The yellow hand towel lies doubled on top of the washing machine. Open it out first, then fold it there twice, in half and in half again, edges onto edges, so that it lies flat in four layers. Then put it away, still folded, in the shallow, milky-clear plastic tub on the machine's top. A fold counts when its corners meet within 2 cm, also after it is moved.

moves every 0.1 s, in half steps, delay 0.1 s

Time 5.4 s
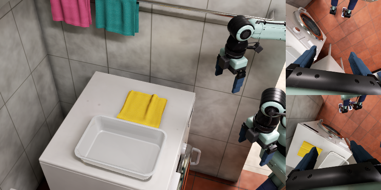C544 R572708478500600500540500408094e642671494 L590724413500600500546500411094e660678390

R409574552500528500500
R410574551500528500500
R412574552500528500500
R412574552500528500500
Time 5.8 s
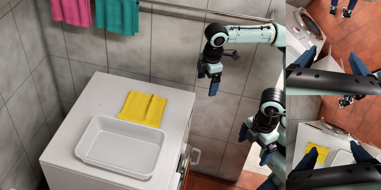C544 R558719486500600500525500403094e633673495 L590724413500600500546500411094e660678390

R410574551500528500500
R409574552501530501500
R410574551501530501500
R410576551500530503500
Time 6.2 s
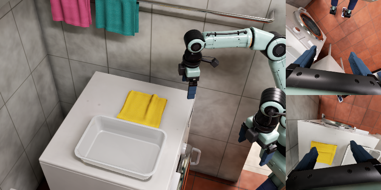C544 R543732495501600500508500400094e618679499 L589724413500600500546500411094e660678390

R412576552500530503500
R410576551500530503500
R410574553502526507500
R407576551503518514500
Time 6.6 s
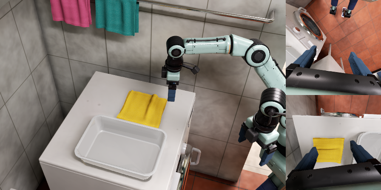C544 R527745504500600500490500401094e604689502 L589724413500600500546500411094e660678390

R406576552504514522500
R406576552504512525500
R406576555505512527500
R406576555505510527500
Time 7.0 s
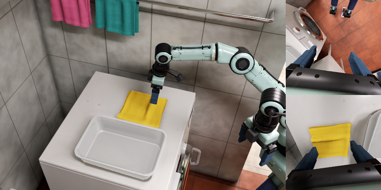C544 R509760515486599503480500402094e591703504 L589724413500600500546500411094e660678390

R425560543505508524500
R456534525
hold
hold
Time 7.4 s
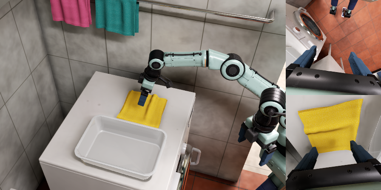C544 R499768520477597506476500403094e587710505 L589724413500600500546500411094e660678390

hold
R500504500500500500500
R497538500498502496500
R494576500497504492500
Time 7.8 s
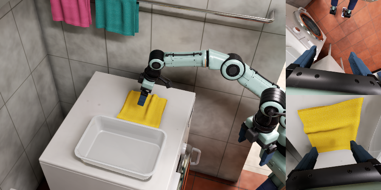C544 R499769520477597506476500403094e587710505 L589724413500600500546500411094e660678390

R494596500498504490500
R494592500498502493500
R497572500498502496500
R500556500
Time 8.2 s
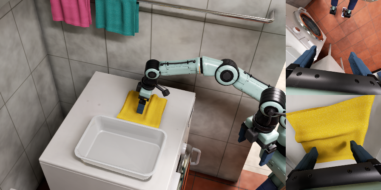C544 R498785520482598505474500403094e582718506 L589724413500600500546500411094e660678390

R500536500
hold
hold
hold
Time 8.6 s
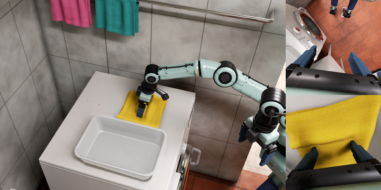C544 R498788520482598505474500404094e582720506 L590724413500600500546500411094e660678390

hold
R511506500498514496500
R520506499497528492500e500500503
R528506499495540487500
R530506500494542486500
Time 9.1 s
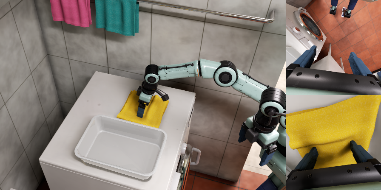C544 R501788520486599506462500408094e582720506 L589724413500600500546500411094e660678390

R531506499494544486500
R532506497492544488500
R532506497492544488500
R534506499493544490500
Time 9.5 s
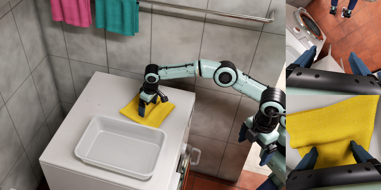C544 R505789520493600505442500419094e582719506 L589724413500600500546500411094e660678390

R534506499493544490500
R534506499493544493500
R534506499494544495500
R534504499496546496500
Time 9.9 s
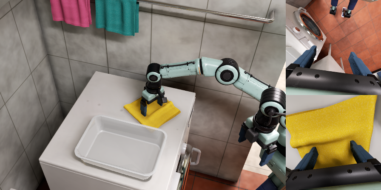C544 R510789520498600501423499436094e584717506 L589724413500600500546500411094e660678390

R535506497497546497500
R534504499499546499500
R535504497499546499500
R535506497500546497500
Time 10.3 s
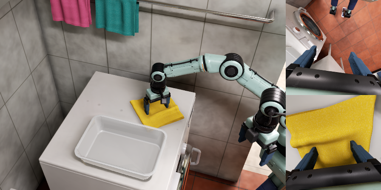C544 R517789519499600500407499462094e588709507 L590724413500600500546500411094e660678390

R535506497500546497500
R535504497499546499500
R535506497500546500500
R537504496500546500500
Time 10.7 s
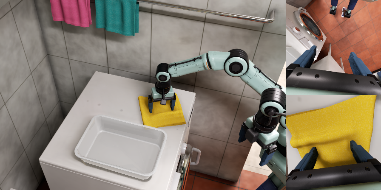C544 R522789519499600500401500485094e590705506 L589724413500600500546500411094e660678390

R535504494500546497500
R535506494499546499500
R534506496499546499500
R534504496500542500500
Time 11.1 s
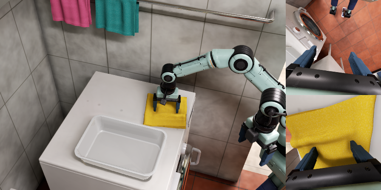C544 R527789518499600500401499512094e594700505 L589724413500600500546500411094e660678390

R525504496500530497500
hold
hold
R503506500500502500500
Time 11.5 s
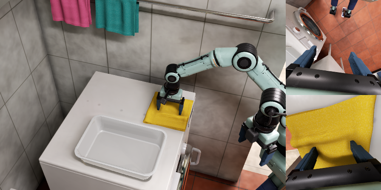C544 R531789518500600500404500528094e597697504 L589724413500600500546500411094e660678390

hold
hold
hold
R513468495500500497492
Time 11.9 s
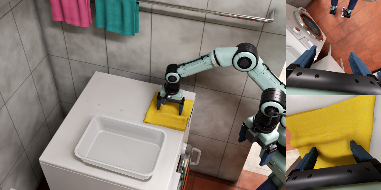C544 R531789518499600500404499529094e597697504 L589724413500600500546500411094e660678390

R526434489500500497490
R553418478498500496490
R579428467498502493460
R597446459497502492463
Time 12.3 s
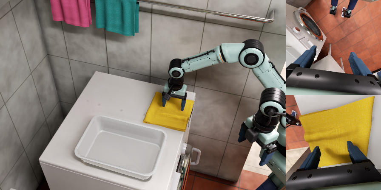C544 R538777515502600500404502529047e605689503 L589724413500600500546500411094e660678390

R599456460497502492500
R570470471
R538484486498500496500
R510496495
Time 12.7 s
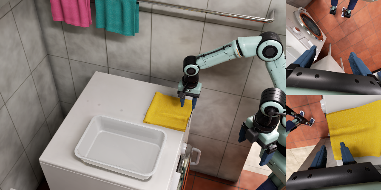C544 R552771509505600499405505530040e616681501 L590724413500600500546500411094e660678390

R500500500500500497500
hold
hold
R502528507499502499500
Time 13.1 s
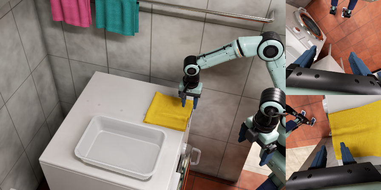C544 R552771509506600498405506530040e616681501 L589724413500600500546500411094e660678390

R503558511499504499500
R505576513
R505570510
R502558507500502500500
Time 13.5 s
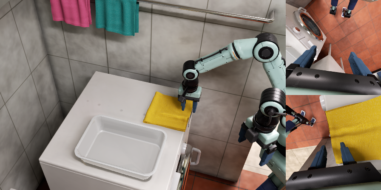C544 R552782511507600498405507531040e611684502 L589724413500600500546500411094e660678390

R500548503500502500488
R494532503
R489516503500500500489
R485504505
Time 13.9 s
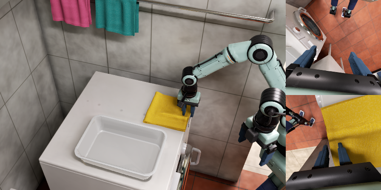C544 R552788512507600498406507532017e608687503 L589724413500600500546500411094e660678390

R485502505500500500491
R485502505500500500491e492510509
R485500505500500500495
hold
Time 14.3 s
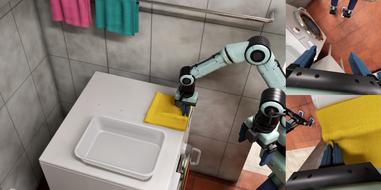C544 R549788512507600498406507532004e607688503 L589724413500600500546500411094e660678390

hold
hold
R499494501
R499468501
R500440500
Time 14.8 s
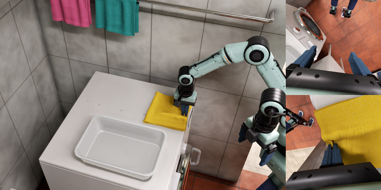C544 R548788513507600498406508532004e607688504 L589724413500600500546500411094e660678390

R500444500
R501466499
hold
hold
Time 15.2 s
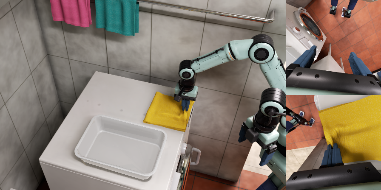C544 R549780513507600498406507532004e609686503 L590724413500600500546500411094e660678390

hold
R493488502505500515500
R483476506510500528500
R454462515510500528500
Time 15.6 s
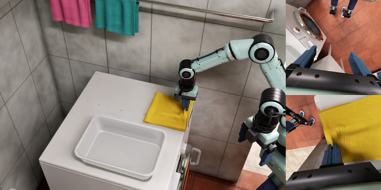C544 R548779513505600498405506532004e610685503 L589724413500600500546500411094e660678390

R423458525505500518500
R397460530
R387464535502500504500
R384468535503500506500
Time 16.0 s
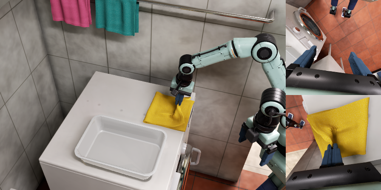C544 R537772516493600502406492532004e610686503 L590724413500600500546500411094e660678390

R383474536503500511500
R380482536505500515500
R376492538507500522500
R379500538510500528500
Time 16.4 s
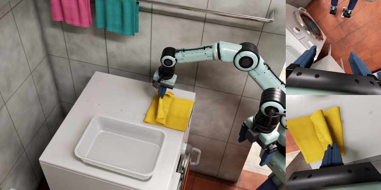C544 R514767523487599504406487532004e593701504 L589724413500600500546500411094e660678390

R383506536511500535500
R390510535512500541500
R394516533513500545500
R401522531515500546500
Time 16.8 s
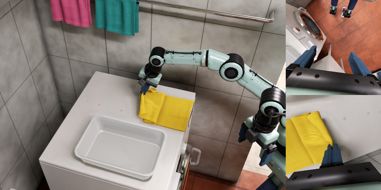C544 R497769529471595509410470531004e586711504 L589724413500600500546500411094e660678390

R405528530515500546500
R413534526513500545500
R423538525513500542500
R430542523512500541500
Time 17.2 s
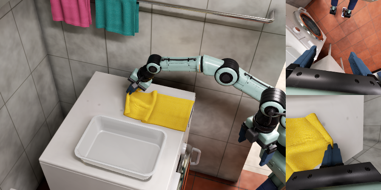C544 R480773534448584516421446527004e583717505 L589724413500600500546500411094e660678390

R434546521513500539500
R437548521513500539500
R443546518513500536500
R459530512508500527500
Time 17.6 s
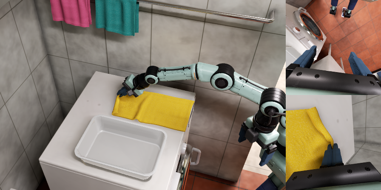C544 R467783538429567522437425522004e579727505 L589724413500600500546500411094e660678390

hold
hold
R500500500
hold
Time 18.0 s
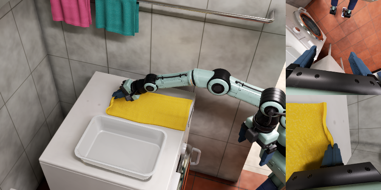C544 R464785539423560524444420520004e578730505 L589724413500600500546500411094e660678390

hold
hold
R500484500500500500531
R497468500500500503500
R486456503503500514500
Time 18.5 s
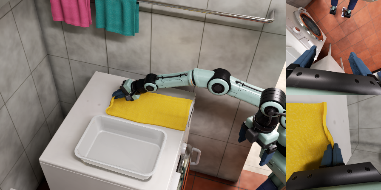C544 R464783539423559524444420520034e578729505 L589724413500600500546500411094e660678390

R476456508507500522500
R476440508507500522500
R483422506505500515500
R493432502503500508500
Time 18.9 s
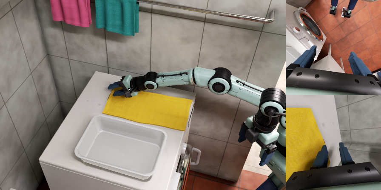C544 R460775540417550526453414517035e578728504 L589724413500600500546500411094e660678390

hold
R500492500
hold
hold
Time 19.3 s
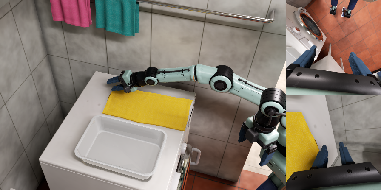C544 R460769540416548526455412516035e579725504 L589724413500600500546500411094e660678390

R527498492497500486500
R554494479492498471503
R577490473490496458500
R584490468488496454500e534434507
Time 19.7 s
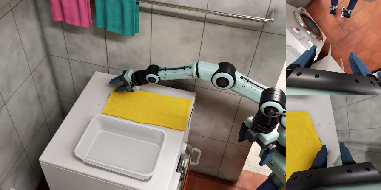C544 R467768538423559524444420519038e583717504 L589724413500600500546500411094e660678390

R584492468488496454500
R582492470488496454500
R584492471488496454500
R586492471488496454500
